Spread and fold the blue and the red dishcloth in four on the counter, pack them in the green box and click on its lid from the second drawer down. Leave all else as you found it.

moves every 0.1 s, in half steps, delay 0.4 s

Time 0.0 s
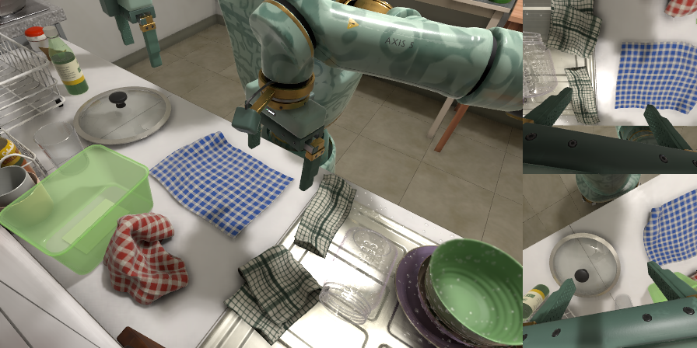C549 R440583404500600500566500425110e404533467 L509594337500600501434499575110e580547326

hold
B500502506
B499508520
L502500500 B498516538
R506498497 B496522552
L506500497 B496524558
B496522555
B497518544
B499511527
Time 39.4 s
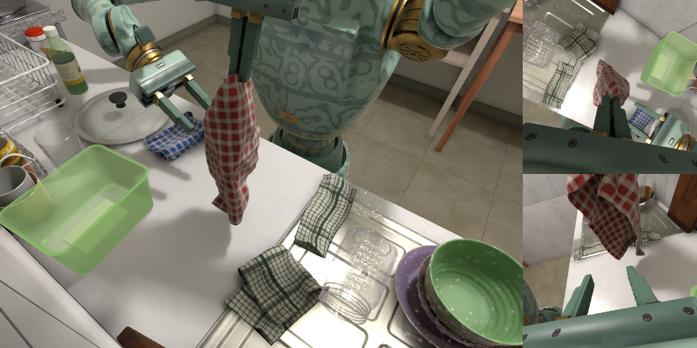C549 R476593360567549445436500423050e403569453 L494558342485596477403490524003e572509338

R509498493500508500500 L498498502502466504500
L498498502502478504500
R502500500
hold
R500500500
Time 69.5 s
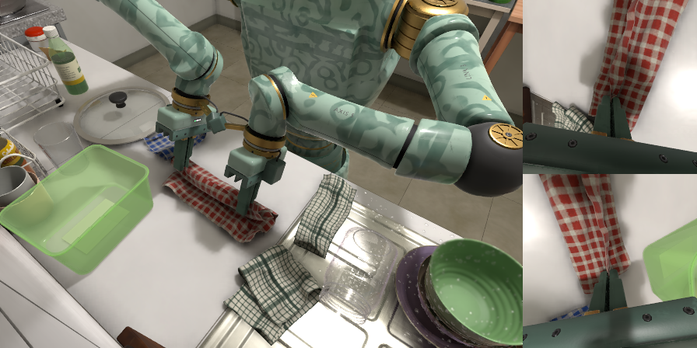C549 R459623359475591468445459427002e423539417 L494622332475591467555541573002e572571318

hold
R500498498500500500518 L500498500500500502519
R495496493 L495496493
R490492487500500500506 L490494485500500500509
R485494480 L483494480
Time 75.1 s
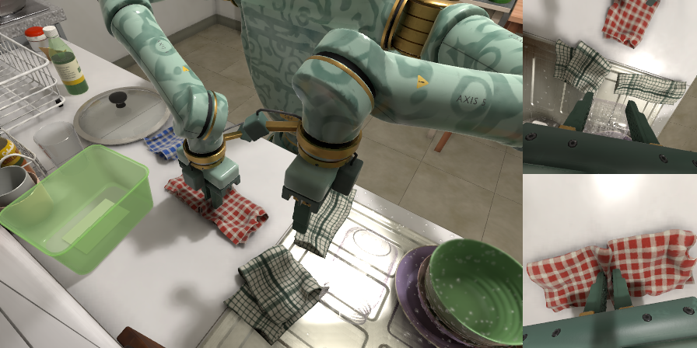C549 R478629343500600500576500435005e440548399 L520597315500600500552500586050e591552319

R500438500
R502426502
R500422502
R500422500
R500426500
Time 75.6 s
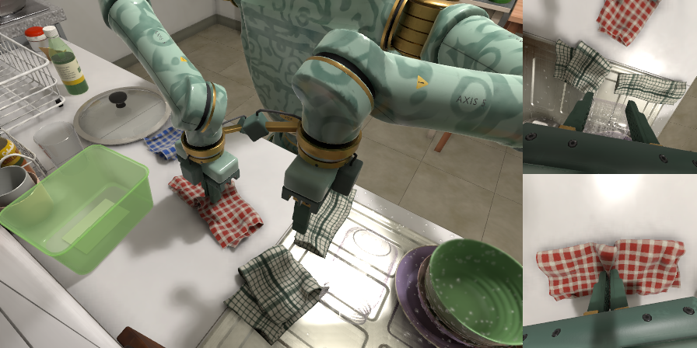C549 R478624343500600500576500436004e440546400 L520597315500600500552500586050e591552319

R500434502500504500500
R502450502494526499500
R502468500488548498500
R502480498484562498500
R500486498482568498500
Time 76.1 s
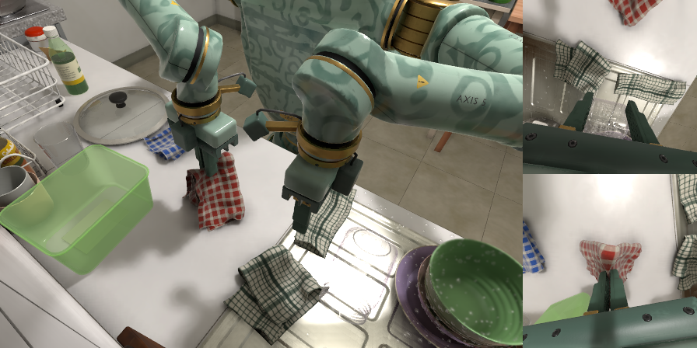C549 R478603343500600499576500435004e441533404 L520597315500600500552500586050e591552319

R500490498480570499500
R500492500479570497500
R500492500479570497500
R500492500482572498500
R500492500482572498500e516478502
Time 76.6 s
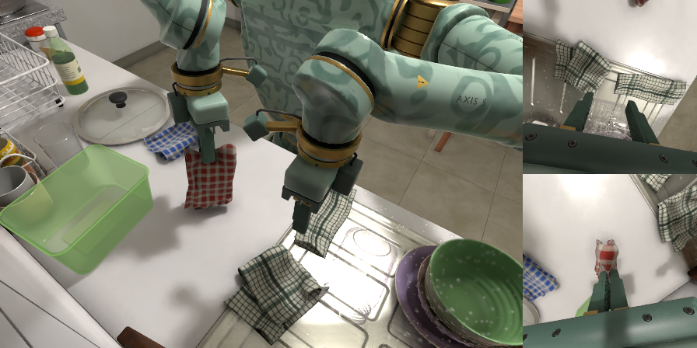C549 R478597343498599487537488408004e438530408 L520597315500600500552500586050e591552319

R498494502480570499500
R496498502480566499500
R499508504480556499500
R503526508480534505500
R508542513481514509500
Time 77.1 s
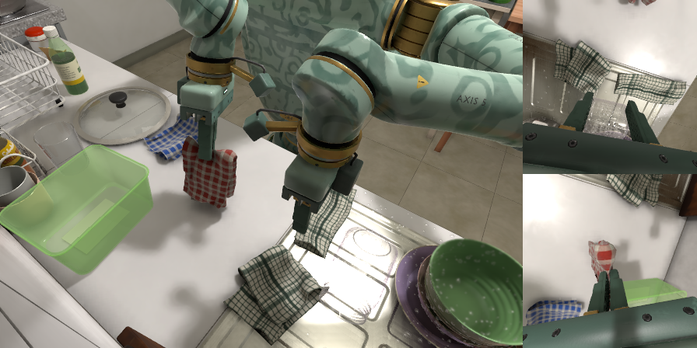C549 R478595342486595473475470408004e439525410 L520597315500600500552500586050e591552319

R517544526
R527540539500500500500
R532536544509500495500
R534536548517500490500
R534540548522500485500
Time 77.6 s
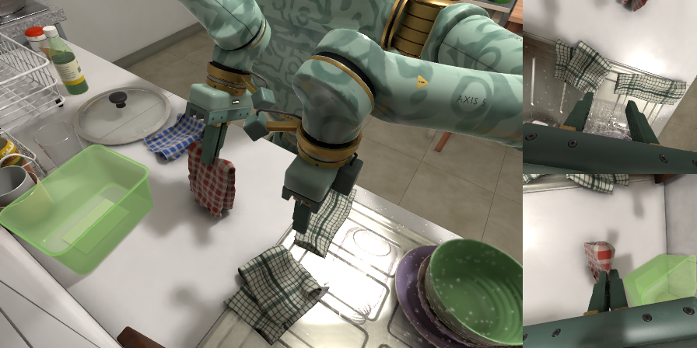C549 R479602344473589463448454428004e442524408 L520597315500600500552500586050e591552319

R532540546524500483500
R529538541524500483500
R527536537522500483500
R524534533522500483500
R522532531520500485500
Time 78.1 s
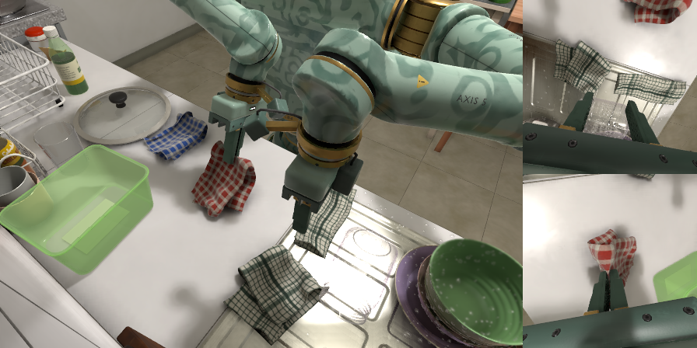C549 R488612356481595474445468423004e442529405 L520597315500600500552500586050e591552319

R520530528518500486500
R517526524517500488500
R508514515511500493500
R503504506
hold
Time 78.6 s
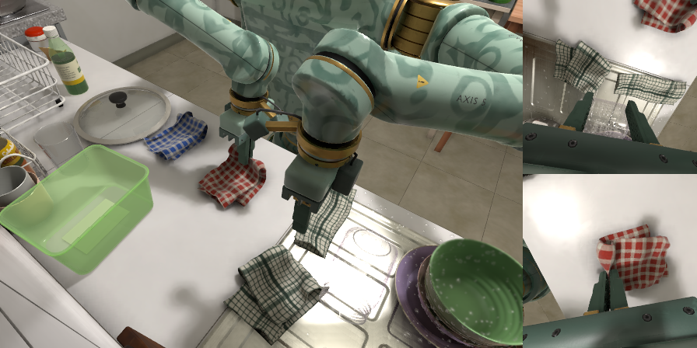C549 R495623366497600495441494419004e439540402 L520597315500600500552500586050e591552319

hold
R505496507500500500520
R510492515500500500521
R512480519
R511468521
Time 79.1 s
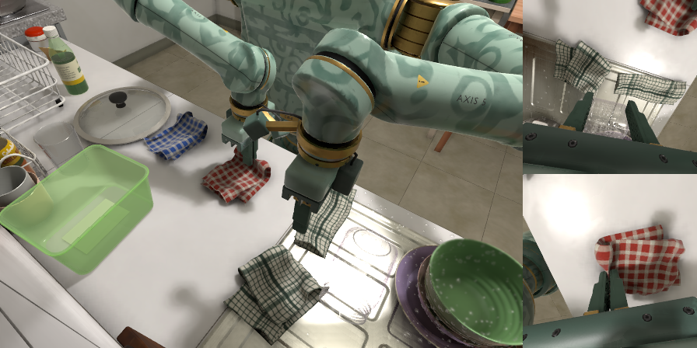C549 R496625367500600500441500419004e438543402 L520597315500600500552500586050e591552319

R497462525496500502500
R480462531495500505500
R455466540489500507500
R432474547485500510505
R420484553489500509500
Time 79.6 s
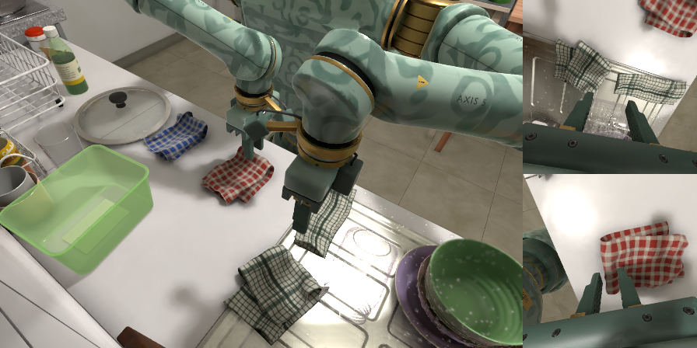C549 R498620371500600499441499419025e438540403 L520597315500600500552500586050e591552319

R420490553493500507513
R420498551
R418504549500500502507
R422508549
R429508545500500500503
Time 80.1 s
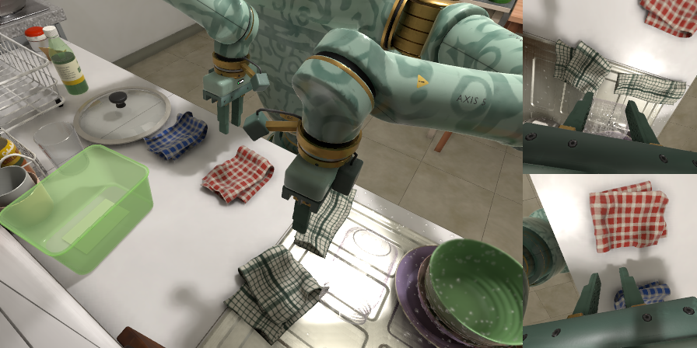C549 R483613383493599489442487420038e428531416 L520597315499600500552500586050e591552319

R444506535e469502571
R461504523
R479502513
hold
hold
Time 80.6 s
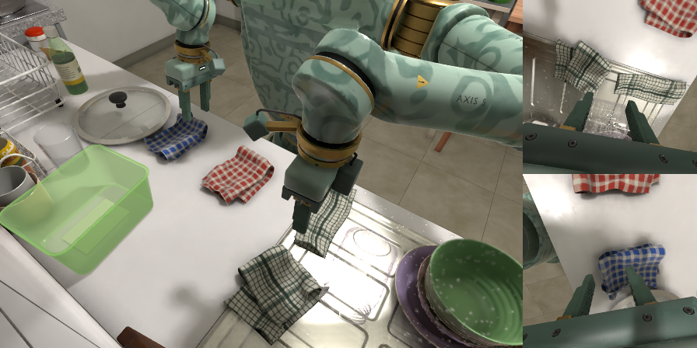C549 R463614395493599488442486420048e413532438 L520597315499600500552500586050e591552319

hold
R502516502500506502500
R502536504500512500500
R503544506502512500500
R503540506500510500500
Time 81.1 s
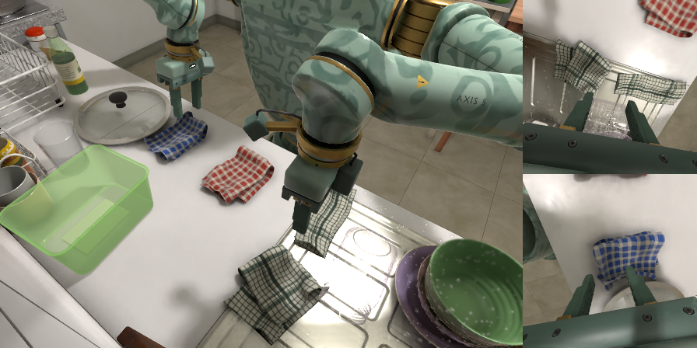C549 R459615397492599488442486420048e410532445 L520597315500600500552500586050e591552319

R502532504
R502528502500502500500
R500524502
R500522500500500500491
R500514500
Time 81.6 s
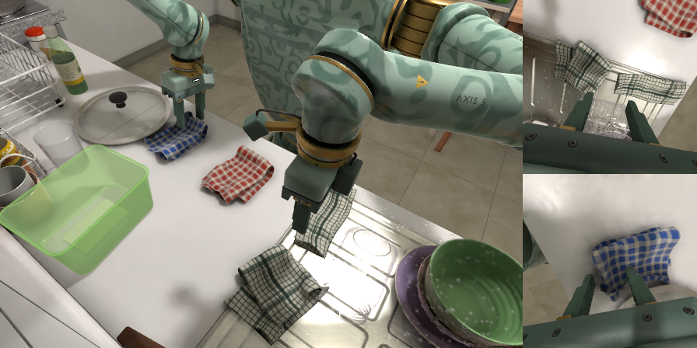C549 R459624398491599489435486425048e410537440 L520597315500600500552500586050e591552319

R498504498500500500483
R498502496
R497500494500500500490
R495500495
R496500497498500500490
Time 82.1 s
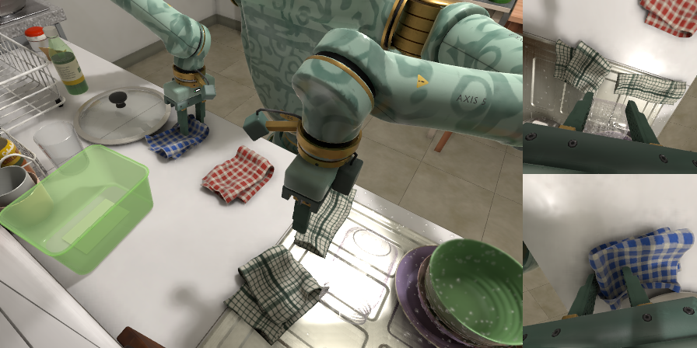C549 R459629398491599490435486425029e410541437 L520597315500600500552500586050e591552319

R498500496
R498502496500500500495
R496502497
R496504497
hold
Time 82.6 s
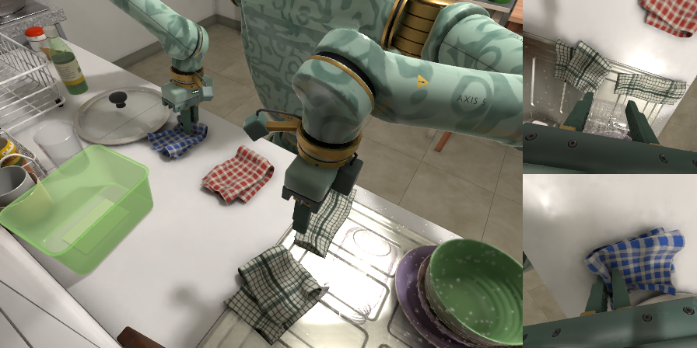C549 R458629397491599489435486425009e409541438 L520597315500600500552500586050e591552319

hold
R500504500500500500490
hold
hold
R498484500
